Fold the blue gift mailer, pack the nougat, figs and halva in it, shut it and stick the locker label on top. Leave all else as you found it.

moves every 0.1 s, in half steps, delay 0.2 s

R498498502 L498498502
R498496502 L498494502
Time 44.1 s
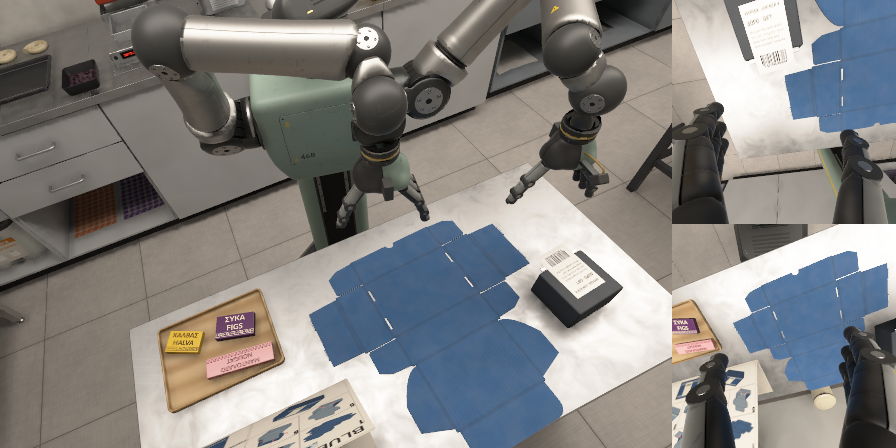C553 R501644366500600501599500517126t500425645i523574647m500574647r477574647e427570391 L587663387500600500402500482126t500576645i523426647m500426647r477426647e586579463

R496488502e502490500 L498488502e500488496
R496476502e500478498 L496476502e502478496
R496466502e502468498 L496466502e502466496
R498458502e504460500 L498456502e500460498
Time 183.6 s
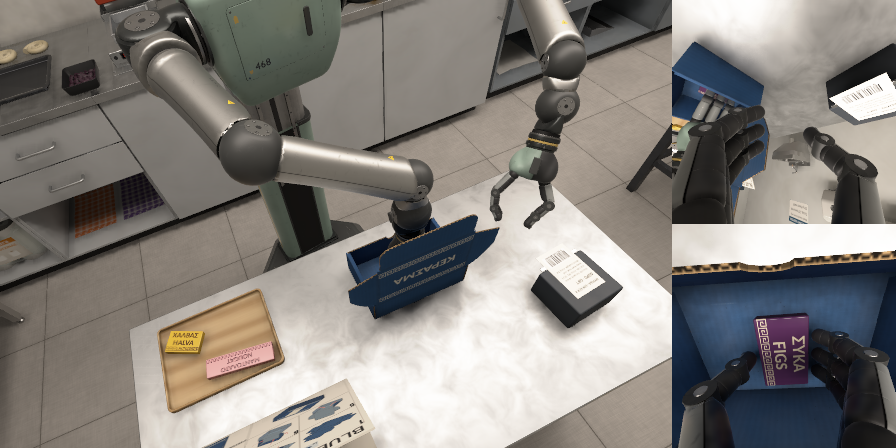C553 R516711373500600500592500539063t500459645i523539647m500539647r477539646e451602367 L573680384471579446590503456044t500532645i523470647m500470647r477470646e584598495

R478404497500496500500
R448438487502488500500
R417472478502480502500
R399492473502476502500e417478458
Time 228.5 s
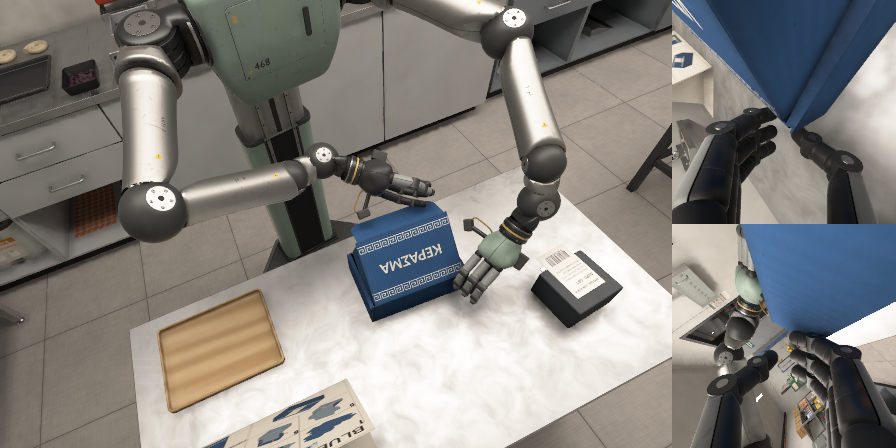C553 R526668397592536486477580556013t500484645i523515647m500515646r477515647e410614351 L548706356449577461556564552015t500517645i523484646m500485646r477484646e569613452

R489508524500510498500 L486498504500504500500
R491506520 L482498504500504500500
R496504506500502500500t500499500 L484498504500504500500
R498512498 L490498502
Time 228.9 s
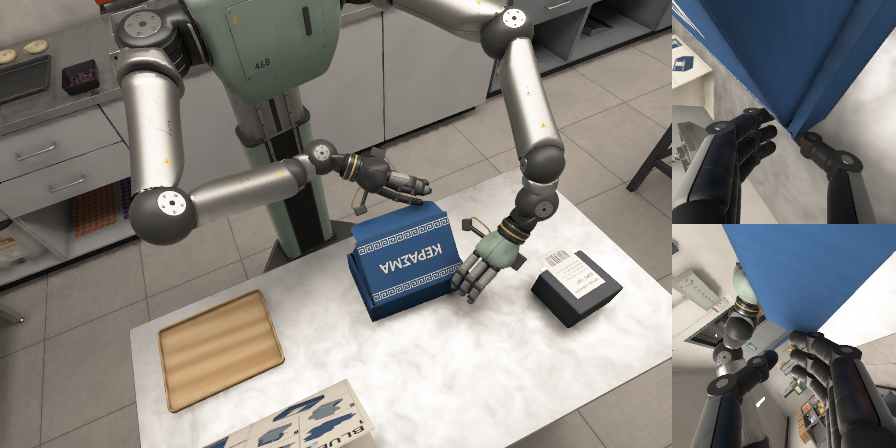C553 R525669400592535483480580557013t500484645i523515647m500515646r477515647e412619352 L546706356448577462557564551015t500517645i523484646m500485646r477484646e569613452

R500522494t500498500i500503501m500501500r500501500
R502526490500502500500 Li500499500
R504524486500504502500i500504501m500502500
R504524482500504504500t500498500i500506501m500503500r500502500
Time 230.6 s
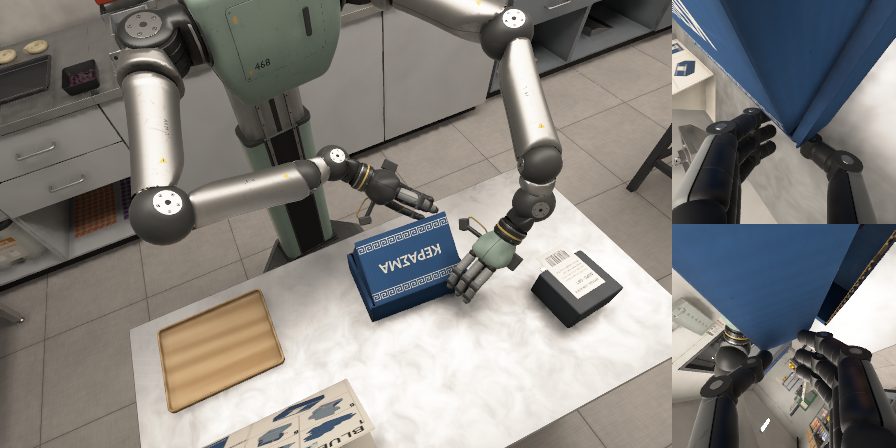C553 R528677393585549480476570568026t500478645i523525647m500521647r477521647e411618352 L544706356448576463558564550016t500517645i523484647m500484647r477484646e569613451

R509508476525508521500t500494501i500501500m500501500r500501500
R507514472529510525500t500488502i500503500m500505500r500505500e528488501
R507518468529510527500i500497500m500502500r500502500 Li500503498
R509516470531508527500t500481503i500500499m500505500r500505500 Li500504498
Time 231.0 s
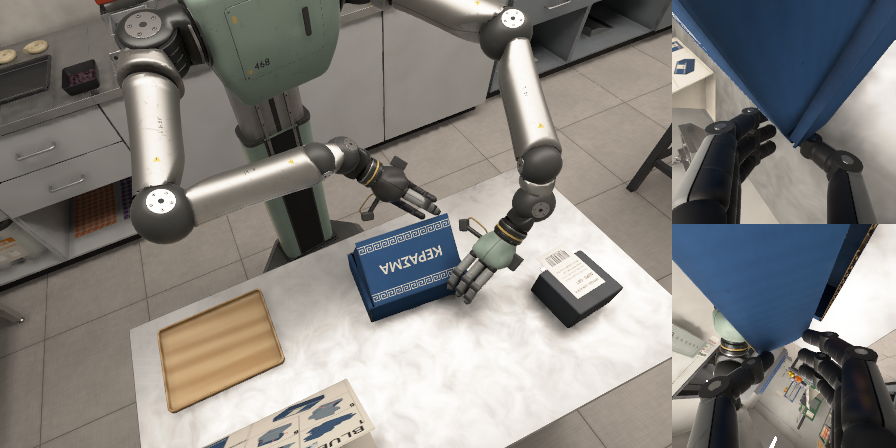C553 R529676392578561484472556578026t500480642i523530647m500524647r477524647e413618352 L545706355448577462558564551016t500517645i523482648m500484647r477484646e569613451

R508508482533506527500t500487502i500497500m500501500r500501500 Li500504498
R506504486531506527500t500486501i500502500m500504500r500504500 Li500504498
R506506486529506525500 Li500504498
R508516486525506525500t500488500i500505500m500506500r500506500 Li500504498
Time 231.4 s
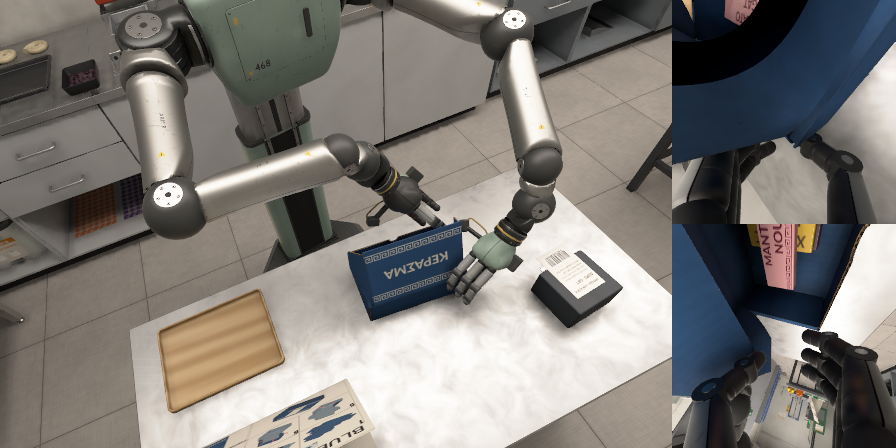C553 R531680386563577495468532589042t500468645i523529647m500528647r477528647e419615353 L544706355448577463557564551016t500517645i523482647m500484647r477484646e569613451

R508526486519504524500i500505500m500505500 Li500504499
R504532498500502514500
R496536508484502502500t500497500
R494524510484500496500t500500499
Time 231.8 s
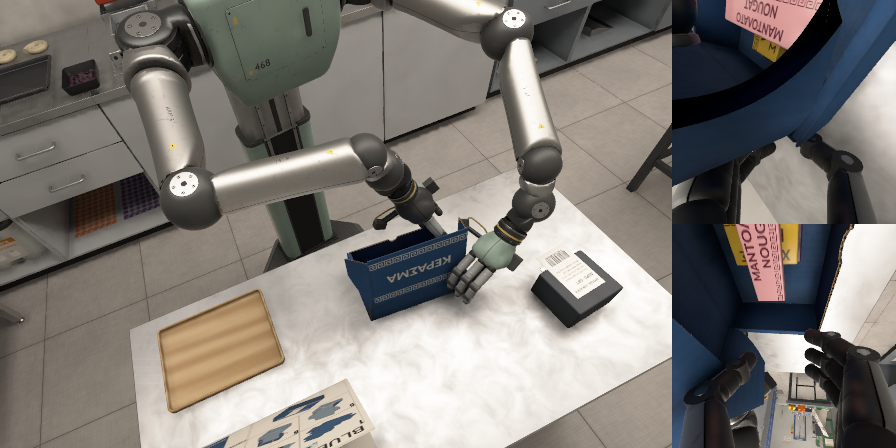C553 R532683384549587507468511594057t500458645i523532647m500532647r477532647e427613355 L544706356447576463557564551016t500517645i523484646m500484647r477484646e569613451

Rt500503500
Rt500504500
Rt500505500 Li500502500
Rt500506500
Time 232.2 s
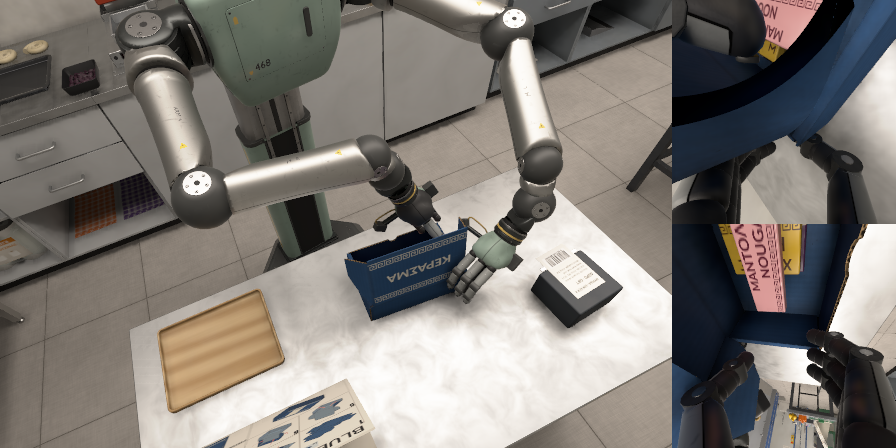C553 R532689385548587498468519593060t500456645i523534647m500534647r477534647e429614356 L544706356447576463558564551016t500517645i523485646m500484647r477484646e569613451

R498498504t500501500i500499500m500499500r500499500 L506498502500500498500
R491494524t500503500 L538484497496504492500
R485488544t500505500i500497500m500497500r500497500 L572468494490508488500t500502500i500500499m500499500r500498500
R481484555 L574458504484510482500i500498500
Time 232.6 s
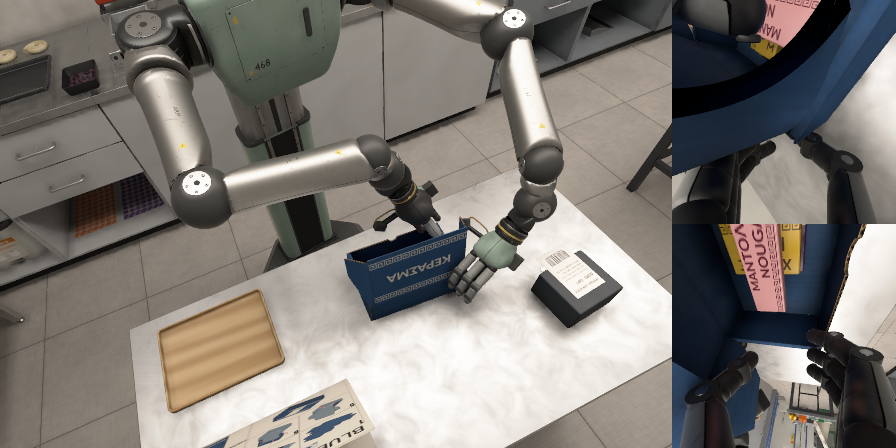C553 R532688386548587498468519593055t500461645i523534647m500534647r477534647e429614356 L546706356448577463558564550016t500517645i523485646m500484647r477484646e569613451

R477482555502502500500t500505500i500497500m500497500r500497500e508492502 L560458516477512477500i500496500
R461484535506510500500t500502500i500499500m500499500 L541462525473516477500t500503500i500495501m500497500r500497500
R442486516510520500500t500505499i500496499m500496499r500496499 L531462529473518477500t500502500i500497501m500498500r500499500
R430488492514528498500t500509498i500494499m500494499r500494499 L519466536473516479500t500504500i500495500m500496499r500496500
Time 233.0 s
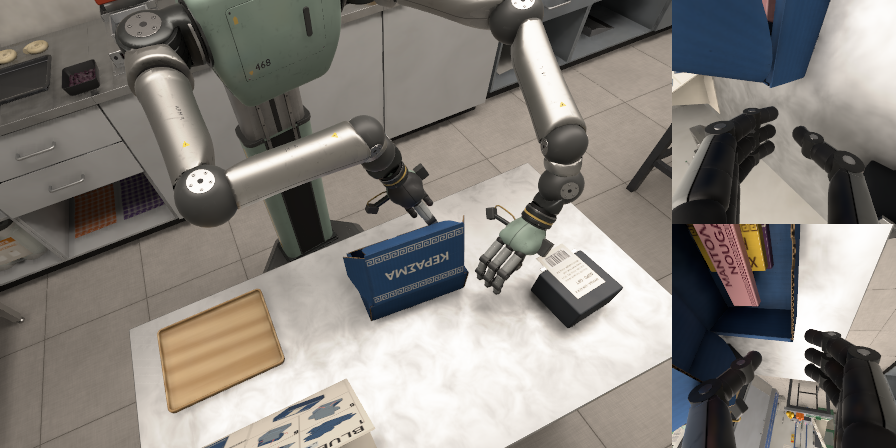C553 R527685396548587499470518594048t500466645i523531647m500531647r477531647e431614357 L561698357456578457571560536019t500519645i523484646m500483647r477483646e573607456

R423488480514532496500t500509498 L513466544473516479500t500501500i500498500m500499500r500499500
R427492478514532496500t500500501i500501500m500501500r500501500 L498472564473514477500t500504500i500495500m500496500r500495500e530480591
R433492482514532496500t500497501 L484474582471514477500t500502500i500498500m500498500r500498500
R440492484512532494500 L475478597473512477500t500505500i500495500m500495500r500495500
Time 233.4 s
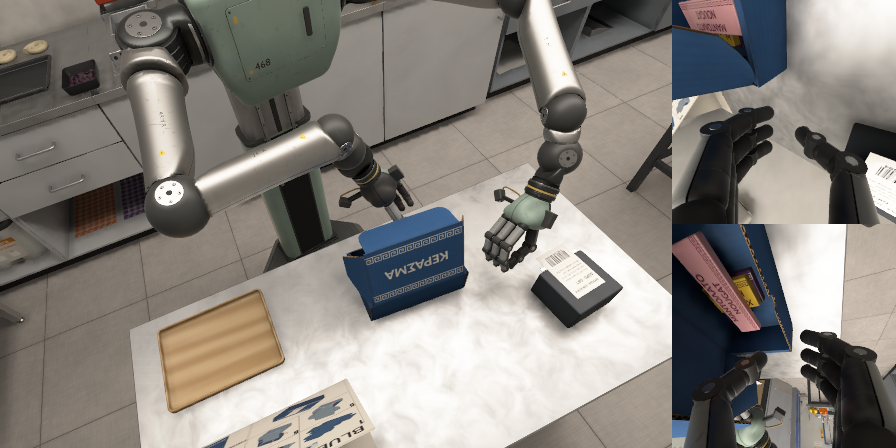C553 R513683394550587497491509599036t500473644i523526646m500526646r477526646e419615353 L566691366463576447584552515025t500522645i523480646m500480647r477480646e580602471

R441494482510534492500r500502500 L471478601473512477500t500501500i500499500m500499500r500499500
R443494481510534490500 L467478599473512477500t500504500i500496500m500496500r500496500
R445494481510532490500t500499500r500501500 L462480595473512479500t500502500i500499500m500499500r500499500
R447494481508532490500r500501500 L442486572476510483500t500505500i500496500m500495500r500495500
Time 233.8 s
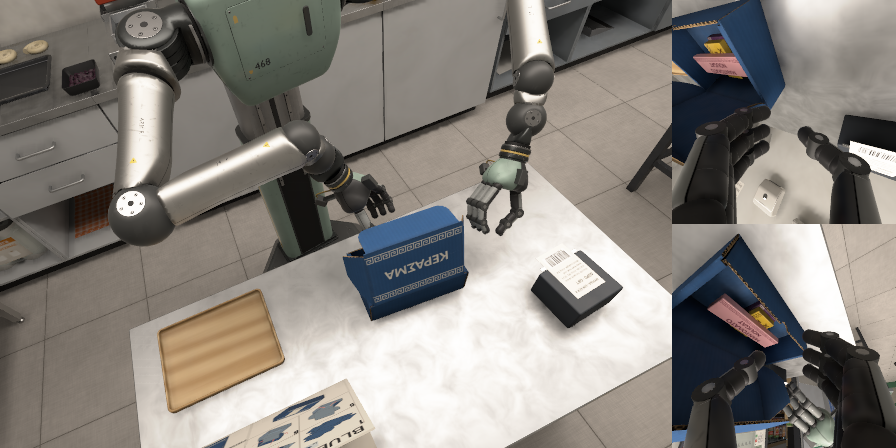C553 R500682389553585491516500599042t500469645i523529646m500529646r477529646e404617351 L561686386471570435593537498031t500525645i523476647m500476647r477476647e584599498

R447496481508534490500 L427494544480506487500t500506500i500495500m500494500r500495500
R449498479506534488500 L446498519488502492500i500495500r500495500
R451498477506532486500t500499500i500501500m500501500e430504512 Lm500497500
R453500477504530484500e420508518
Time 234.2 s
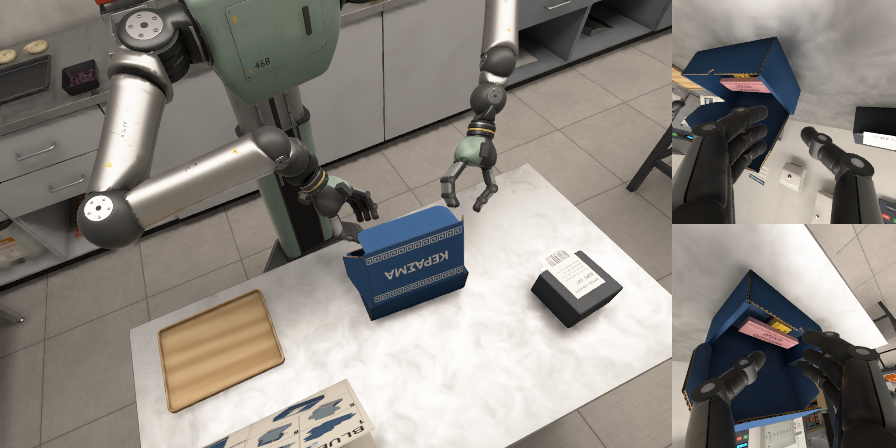C553 R489681385556581483539492592043t500469645i523529646m500529646r477530646e391618351 L549684399475563426596523488041t500530645i523472647m500472647r477472647e581600517

R453500479502530482500e411516526 L498498500
R459500481498526482500e407520534 Le504496494
R468500483496522482500e403528547
R472502485496520482500e407530556
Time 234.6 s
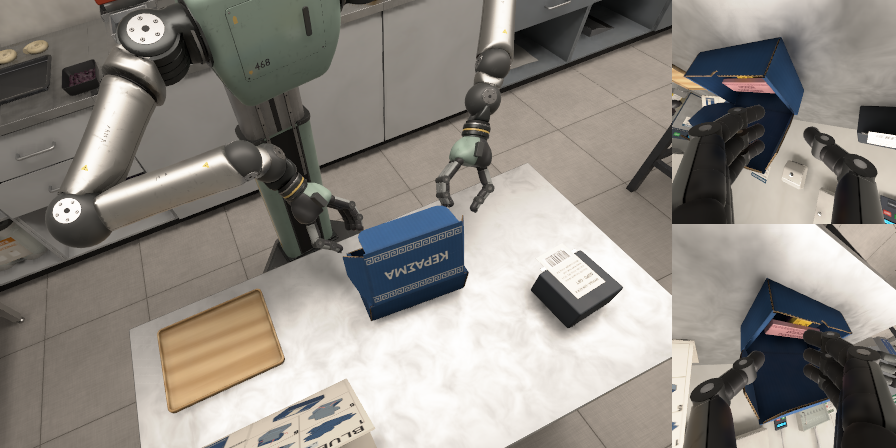C553 R480681380560575472558484580044t500468645i523530646m500530646r477530646e374621355 L548684399475562426596523487045t500532645i523470647m500470647r477470647e581601518

R476502485496518484500e423532556
R480500485494514486500e445536551
R480500485494514488500e461540547
R484500486494510492500
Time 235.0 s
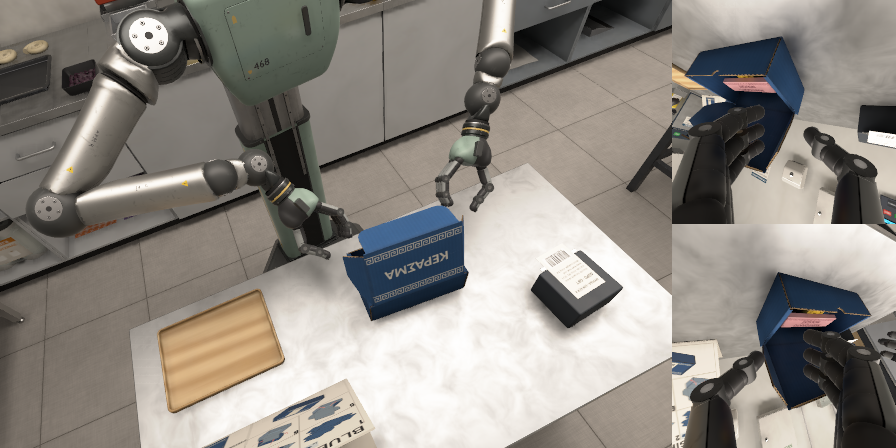C553 R474681376563567461567478571044t500468645i523530646m500530646r477530646e356626365 L548683399475562426596523487045t500532645i523470647m500470647r477470647e581600518

R492500492
hold
R500498500500500498500
hold
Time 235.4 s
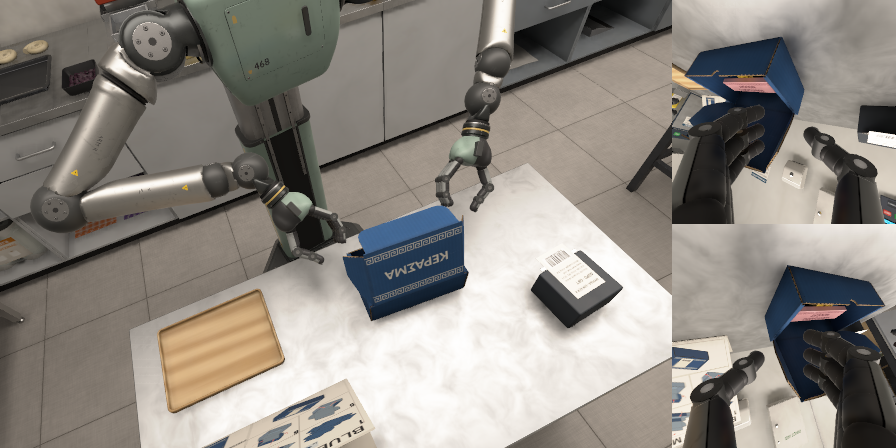C553 R472682373564563455570478568044t500468645i523530646m500530646r477530646e350632372 L548684399475562426596523487045t500532645i523470647m500470647r477470647e581600517

hold
R514498504492502498500 L492504498494498496500
R518506504486506500500e547590531 L488508494490494490500
R516512504486508502500e559606546 L486510492488492490500
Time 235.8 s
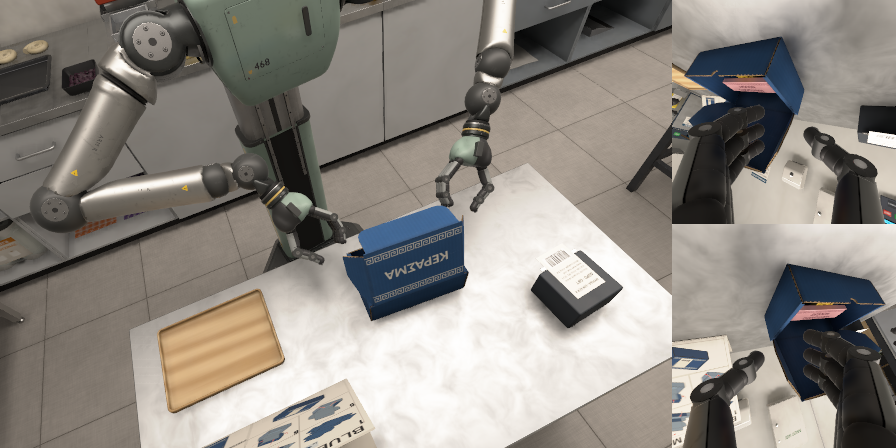C553 R472681372564562455570478568044t500468645i523530646m500530646r477530646e350632372 L548684399476562425597523488045t500532645i523470647m500470647r477470647e581600517

R514512502484510502500e567604554 L486510490488490490500
R520516501478514503500e586616574 L482514484484488484500
R526522499472516505500e587624618 L479518479479484481500
R531520475472516507500e565594612 L487516460481486480500
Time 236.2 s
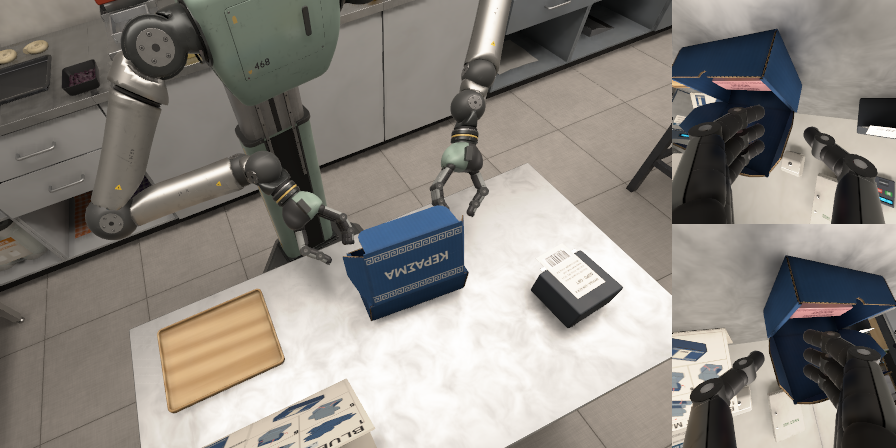C553 R476683373561557445574485566044t500468645i523530646m500530646r477530646e361651380 L545686396485557419599514492045t500532645i523470647m500470647r477470647e582603515

R533514445478514507500t500501500r500499500e542550569 L500508436486490484500t500499500i500501500m500501500r500501500
R530504435486510500500e525522529 L506502428492494492500t500497500m500502500
R525500445496506496500t500505499i500498500m500498500r500497500e514512514 L502500440496494502500t500499500m500501500
R519496465500506492500t500502500r500498500e514508510 L497494462496492508500t500496500i500504500m500504500r500504500
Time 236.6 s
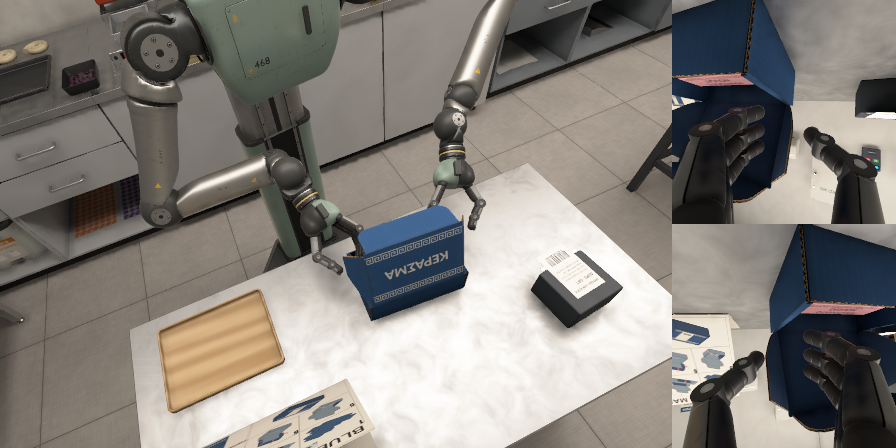C553 R483687365552549430581499559044t500468645i523530646m500530646r477530646e374669399 L544689386499548412600501499044t500532645i523470647m500470647r477470647e582612504

R514496490502508488500t500504500i500496500m500496500r500496500 L492494484496490510500t500495499i500503500r500503500
R512496500504510488500t500504500i500496500m500496500r500495500 L490496492496490512500t500499500i500501500m500501500r500501500
R512496500506510488500i500496500m500496500 L488498492496490512500t500497500i500503500m500503500r500502500
R514496498504510488500t500499500i500496500m500496500r500495500 L490498490498492512500t500495500i500505500m500505500r500505500
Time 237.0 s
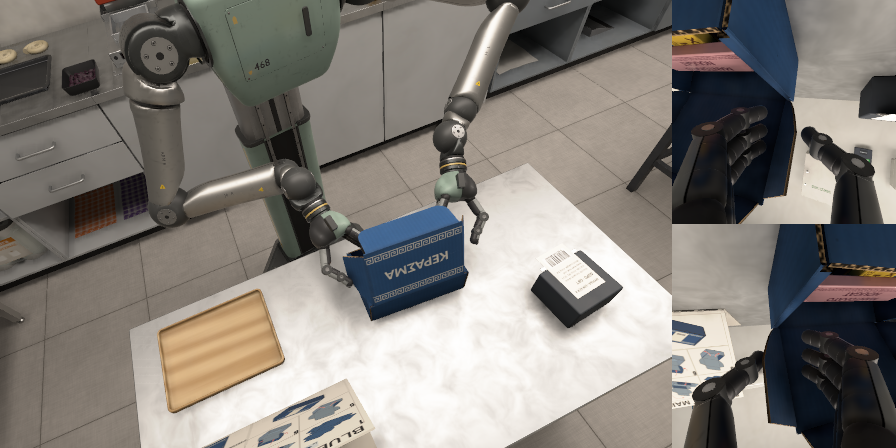C553 R487687359551546427584494555038t500471645i523528646m500528646r477527646e377672402 L544689378502546411600507505037t500528645i523473647m500473647r477473647e582615496

R512498496504508490500i500496500m500496500r500496500 L490498490498492510500t500495500
R510500498504508492500i500496500m500496500r500495500 L490498492498492508500t500495500i500505500m500505500r500505500
R508500500504508492500i500496500m500496500r500495500 L490498494498492506500t500495500i500505500m500505500r500505500
R508498502502506494500i500496500m500496500r500495500 L492498496498494506500t500495500i500505500m500505500r500505500
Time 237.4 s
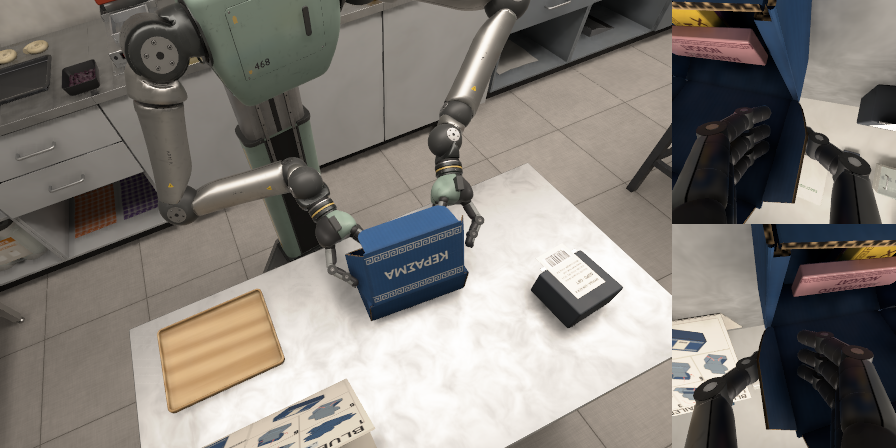C553 R490687358549545425586485548034t500472645i523523646m500523646r477521646e382673404 L542689376504544410598515512029t500524645i523477647m500478647r477477647e581617494

R506498502502506496500i500496500m500496500r500495500e516508518 L492500496500494506500t500501500i500505500m500505500r500505500
R506500500502506496500i500496500m500496500r500495500 L492500494500494504500i500505500m500505500r500505500
R506502500500504496500t500500501i500496500m500496500r500495500 L490502494498496502500t500502500i500505500m500505500r500505500
R506502498498502496500i500496500m500496500r500495500 L492502494496498502500i500505500m500505500r500505500
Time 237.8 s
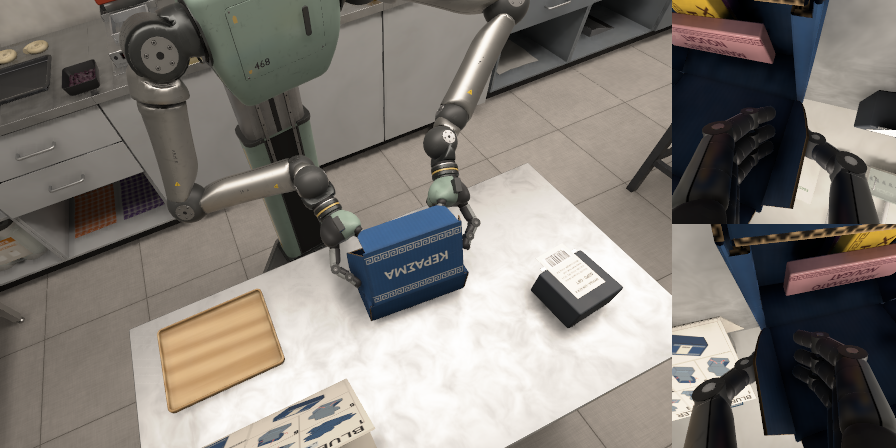C553 R492687358547544424588481544031t500470645i523519646m500519646r477516646e386675407 L541689375506544410597520516022t500522645i523482647m500483647r477482646e580619492

R506504498496502496500i500496500m500496500r500495500 L494502494496498500500i500505500m500505500r500505500
R504504500494500498500i500496500m500496500r500495500 L494504494494500496500i500505500m500505500r500505500
R504504500492498498500t500501499i500496500m500496500r500495500 L494504496492500496500i500505500m500506500r500505500
Ri500496500m500496500r500495500 L494502498i500505500m500506500r500505500
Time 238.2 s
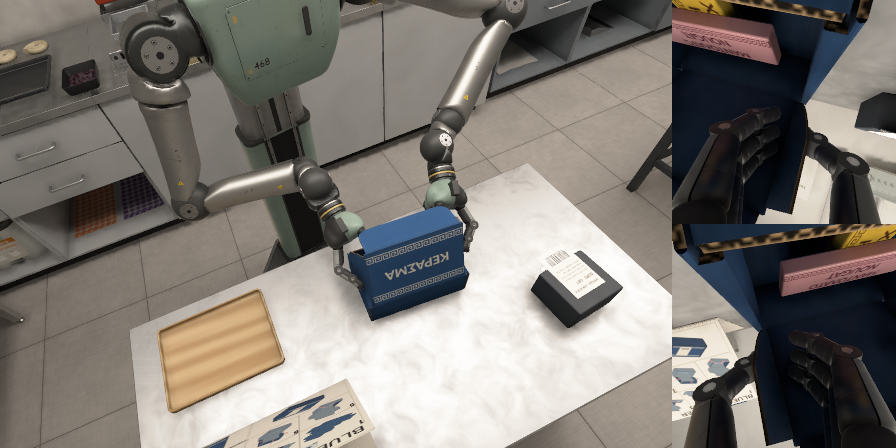C553 R494688357547541422588480542028t500469646i523514646m500514646r477510647e388676409 L540690374508542409596521518018t500524645i523488647m500488647r477488646e579621490

R500500500498500500500i500496500m500496500r500496500 L496500500498500498500i500505500m500506500r500505500
Ri500496501m500496501 Li500505500r500505500
Rt500501500i500496501m500496501 Lt500491497i500503498m500503498r500503498
Ri500495500m500496500 Lt500483494i500506496m500506496r500506496
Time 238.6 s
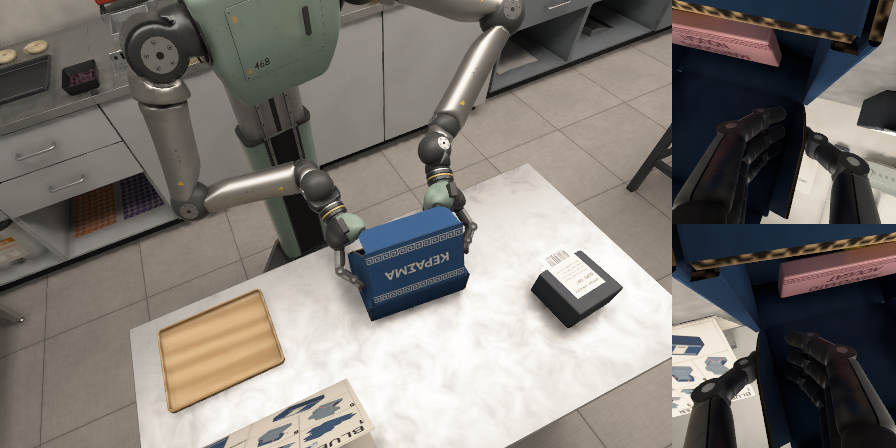C553 R494688357547539421588481543024t500469645i523510646m500510646r477506647e388676409 L540690373508538408597519517012t500524645i523493647m500495647r477493647e578624489

Rt500504499i500498499m500498499r500498499 Lt500478491i500508495m500508495r500507495
R498502502496500498500t500514497i500495497m500495497r500494497 L494500500496500498500t500483493i500506497m500506497r500505497
R496504504490500496500t500521493i500492495m500492495r500490495 L494502502488500496500t500489495r500507497
R496506506488500496500t500523492i500491495m500491495r500489495 L496506506484500496500t500488495i500503499m500507497r500508497e490522492
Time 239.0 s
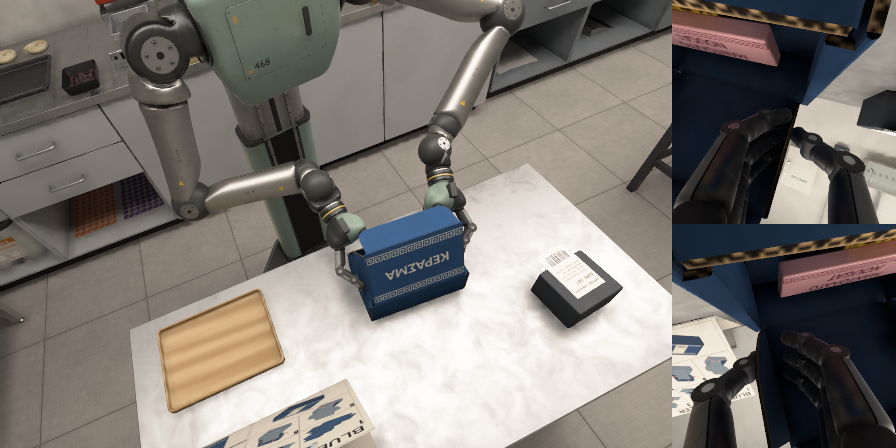C553 R494688357547538421588481543019t500469645i523506646m500506646r477504646e388676409 L540690373508538408597519517000t500515642i523500643m500499644r477496644e578624489

R496506506488500496500i500494497r500493497 L496508508484500496500t500487494i500504498m500508496r500508496
R498504506488500494500t500514495i500494498m500494498r500491497 L496508506486500496500t500485494i500506498m500510496r500510496
R498506506488500494500m500494499 L496510508490500496500
R498504506492500496500t500513495i500494499r500490496 L496508506494500496500
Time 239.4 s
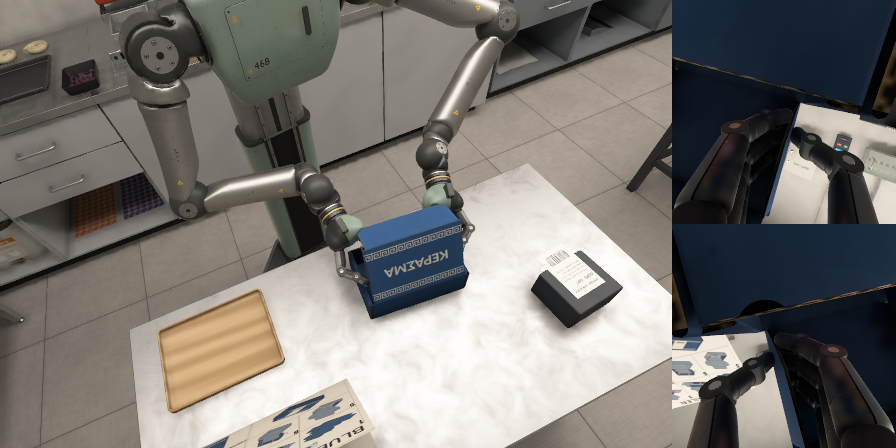C553 R494690358548530418588483545000t500482642i523499642m500499642r477498644e386676410 L539692374509528404597518514000t500515642i523500643m500499644r477497644e576628488

Rt500515495r500490496 Li500506497m500510495r500511495
Ri500494498m500494498 Lt500484493m500511495
Rt500516494
Rt500517493i500493497m500493497r500490495
